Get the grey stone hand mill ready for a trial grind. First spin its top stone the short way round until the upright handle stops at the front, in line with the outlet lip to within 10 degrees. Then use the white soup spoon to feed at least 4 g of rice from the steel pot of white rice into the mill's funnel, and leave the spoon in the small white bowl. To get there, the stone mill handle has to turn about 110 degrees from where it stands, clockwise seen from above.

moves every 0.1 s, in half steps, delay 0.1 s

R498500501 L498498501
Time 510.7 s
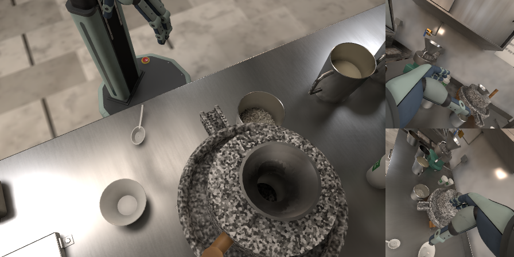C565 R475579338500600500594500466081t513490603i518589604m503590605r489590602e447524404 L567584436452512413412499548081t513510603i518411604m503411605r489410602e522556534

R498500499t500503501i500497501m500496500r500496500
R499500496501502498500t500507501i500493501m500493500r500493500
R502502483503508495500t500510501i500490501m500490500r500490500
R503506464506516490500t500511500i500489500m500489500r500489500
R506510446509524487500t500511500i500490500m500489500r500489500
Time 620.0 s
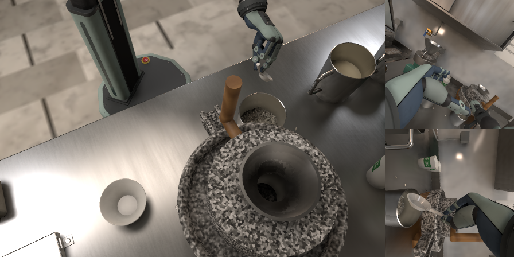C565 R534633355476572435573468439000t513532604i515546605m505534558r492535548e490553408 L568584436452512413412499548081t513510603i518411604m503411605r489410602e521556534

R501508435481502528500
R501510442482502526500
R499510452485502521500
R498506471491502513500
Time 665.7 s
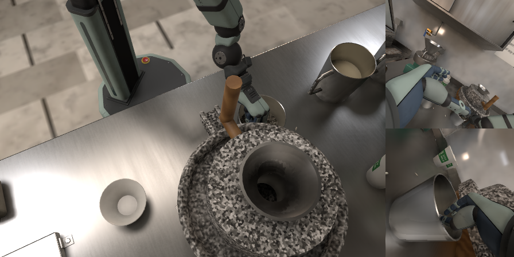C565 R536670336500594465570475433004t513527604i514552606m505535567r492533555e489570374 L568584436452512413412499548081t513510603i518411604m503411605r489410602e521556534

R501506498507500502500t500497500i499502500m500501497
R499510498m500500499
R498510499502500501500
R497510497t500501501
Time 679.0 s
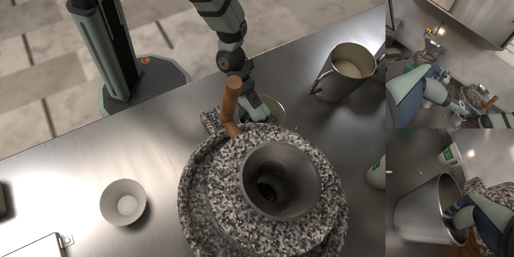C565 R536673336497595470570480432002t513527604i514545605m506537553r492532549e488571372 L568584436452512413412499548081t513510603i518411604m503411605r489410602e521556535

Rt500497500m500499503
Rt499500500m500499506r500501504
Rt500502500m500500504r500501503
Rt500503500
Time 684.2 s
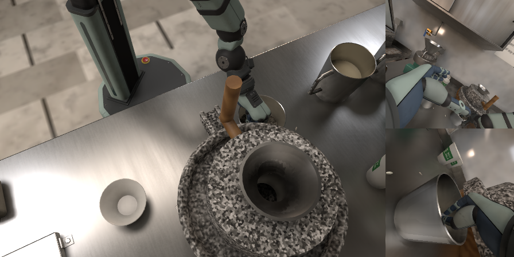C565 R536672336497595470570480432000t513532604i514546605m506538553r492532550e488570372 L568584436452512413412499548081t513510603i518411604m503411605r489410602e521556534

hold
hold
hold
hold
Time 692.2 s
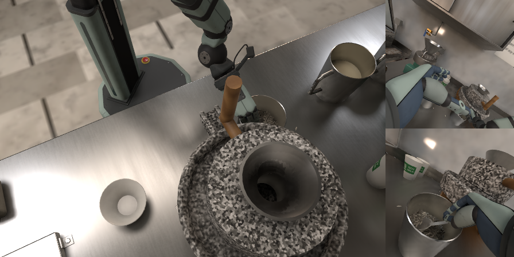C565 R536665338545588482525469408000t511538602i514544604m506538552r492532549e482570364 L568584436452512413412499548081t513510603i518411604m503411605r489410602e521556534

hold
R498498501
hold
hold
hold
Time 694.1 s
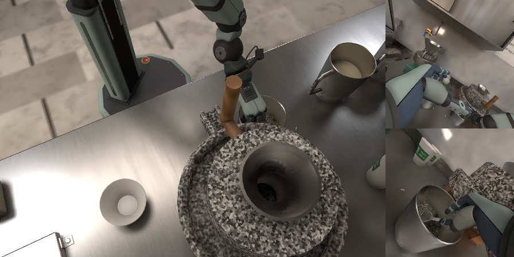C565 R537667338515597479542475413007t512525605i513553606m505537561r492534555e486569370 L568584436452512413412499548081t513510603i518411604m503411605r489410602e521556534

R504508499495494528500
R501510498497496519500
R498512499497498511500
R495514497498498507500t500501500
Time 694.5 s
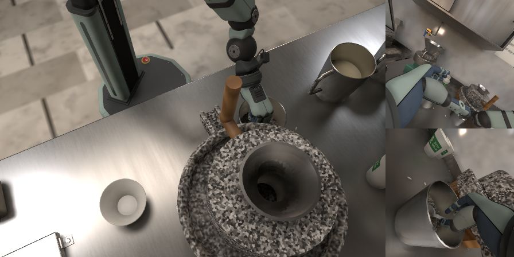C565 R538670338496597477550482416008t512525605i513554606m505537562r492534555e489571374 L568584436452512413412499548081t513510603i518411604m503411605r489410602e521556534

R496512495500498506500
R497508497
R498504499499500502500
hold
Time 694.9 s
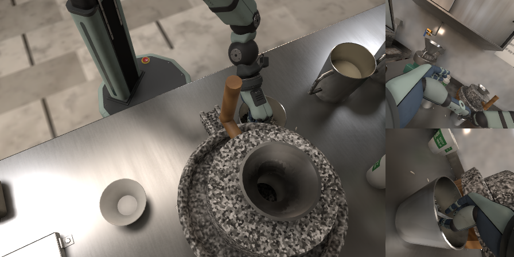C565 R537672337491597476552484416007t512526605i513554606m505537562r492534555e491573374 L568584436452512413412499548081t513510603i518411604m503411605r489410602e521556535

hold
hold
hold
hold
hold
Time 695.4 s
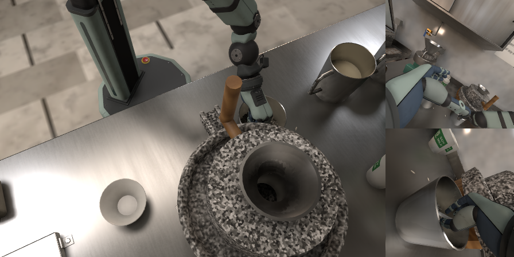C565 R537673337490596475552484416007t512526605i513554606m505537562r492534555e491574375 L568584436452512413412499548081t513510603i518411604m503411605r489410602e521556535

hold
Rt500502500i500498500
R499498498t500505500i500495500
Rt500505500
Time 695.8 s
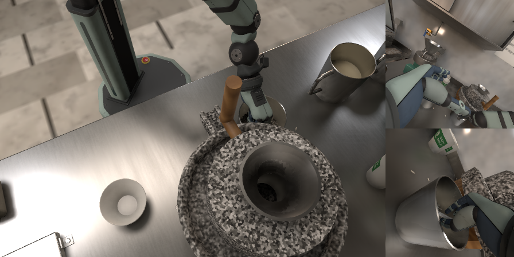C565 R537673337490596475552484416006t512527605i513553606m505537562r492534555e491574375 L568584436452512413412499548081t513510603i518411604m503411605r489410602e521556535

Rt500505500i500495500
Ri501495500
Rt500500499i501495500
Rt501506498i501495498
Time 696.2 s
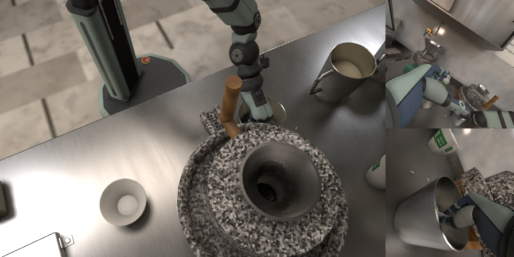C565 R537673337490596475552484416000t512530605i513548606m505537562r492534555e491574375 L568584436452512413412499548081t513510603i518411604m503411605r489410602e521556535

Rt501514495i502488495m500500498r499500498
Rt502522491i503481490m500500497
Rt503522490i504480490r500500497
Rm500500497
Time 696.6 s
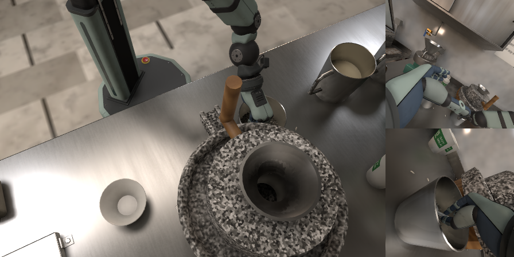C565 R537673337490596475552484416000t512532604i515546605m505537560r491534554e491574375 L568584436452512413412499548081t513510603i518411604m503411605r489410602e521556535

Rt503521491m500500497r500500498
Rr500500498
Rm500500497r500500498
hold
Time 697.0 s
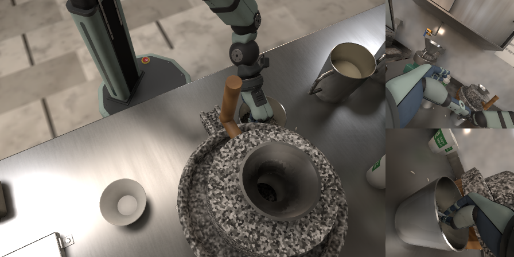C565 R537673337490596475552484416000t512532604i514546605m505537557r492534551e491574375 L568584436452512413412499548081t513510603i518411604m503411605r489410602e521556535

Rm500500498r500500498
Rm500500498r500501498
Rm500500498r500498499
hold
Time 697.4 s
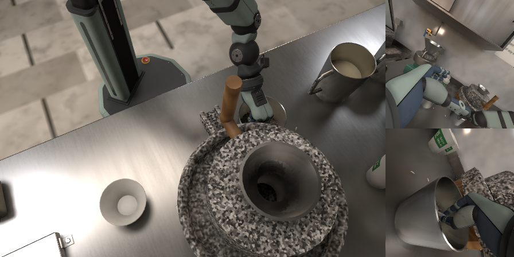C565 R537673337490596475552484416000t512532604i514546605m505537555r492535549e491574375 L568584436452512413412499548081t513510603i518411604m503411605r489410602e521556535

hold
hold
hold
hold
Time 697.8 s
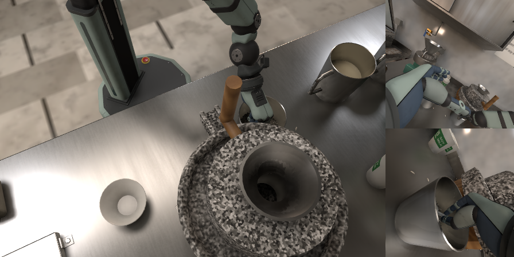C565 R537673337490596475552484416000t512532604i514546605m505537554r492532549e491574375 L568584436452512413412499548081t513510603i518411604m503411605r489410602e521556535

hold
hold
hold
hold
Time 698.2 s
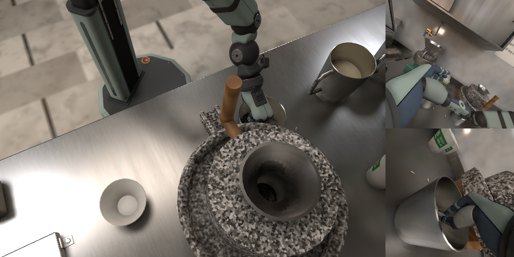C565 R537673337490596475552484416000t512532604i514546605m505537554r492532549e491574375 L568584436452512413412499548081t513510603i518411604m503411605r489410602e521556535

hold
hold
hold
hold
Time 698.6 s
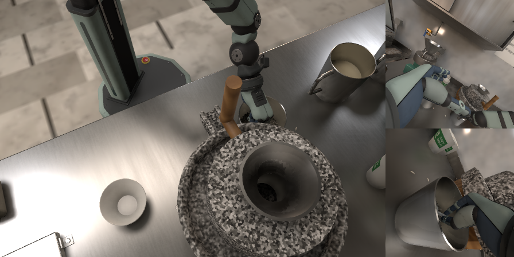C565 R537673337490596475552484416000t512532604i514546605m505537554r492532549e491574375 L568584436452512413412499548081t513510603i518411604m503411605r489410602e521556535

hold
hold
hold
hold
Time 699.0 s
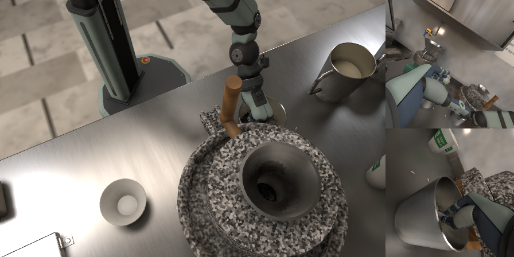C565 R537673337490596475552484416000t512532604i514546605m505537554r492532549e491574375 L568584436452512413412499548081t513510603i518411604m503411605r489410602e521556535

hold
hold
hold
hold
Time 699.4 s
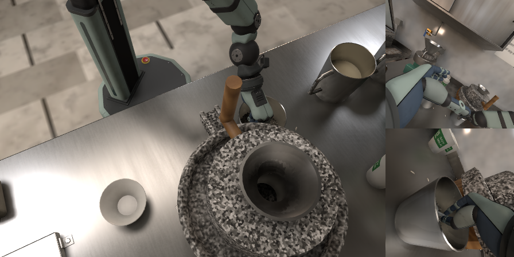C565 R537673337490596475552484416000t512532604i514546605m505537554r492532549e491574375 L568584436452512413412499548081t513510603i518411604m503411605r489410602e521556535

hold
R496498501
R497496503498500499500
R497496505493502498500
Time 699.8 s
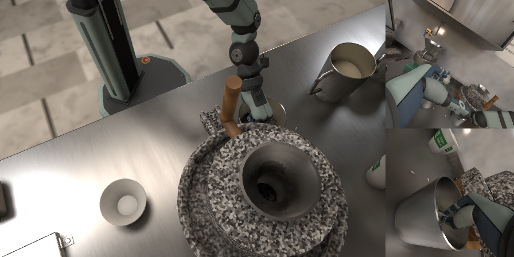C565 R537672337491596475552483416000t512532604i514546605m505537554r492532549e491574375 L568584436452512413412499548081t513510603i518411604m503411605r489410602e521556535

R497496505493502498500
R499496504493502498500
R499494504493500498500
R497494505495500497500
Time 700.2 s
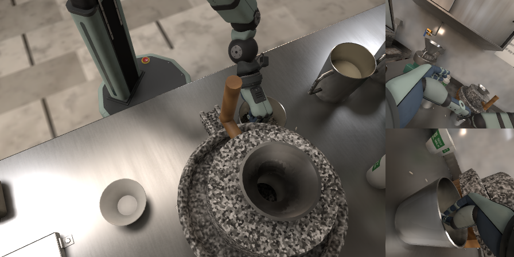C565 R537672338492595470551478417000t512532604i514546605m505537554r492532549e492575377 L568584436452512413412499548081t513510603i518411604m503411605r489410602e521556535

R497492503497502497500
R499492502501502496500
R498490501502504493500
R496488501502506491500
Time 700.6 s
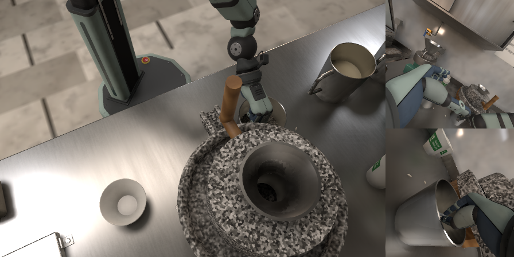C565 R537671338494595469550476417000t512532604i514546605m505537554r492532549e493574378 L568584436452512413412499548081t513510603i518411604m503411605r489410602e521556535

R494486502505506486500
R494486500508504483500
R493486498509502481500
R493484496509502479500
